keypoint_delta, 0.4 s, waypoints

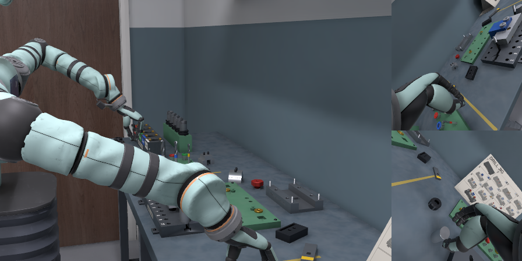R 91 418 749, 0 100 1, 96 0 28, 40, tips 13 13 105, 20 66 105, 6 66 106. L -211 345 1566, 0 100 0, -100 0 -1, 0, tips 12 -34 104, 15 -43 105, 6 -37 57. Base. Camera 500, 0 20 98, 100 1 0

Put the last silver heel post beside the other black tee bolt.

R499513501505501501496501498t500500500i500500500 L500500500t500497500i500503499m500500500 B500500500
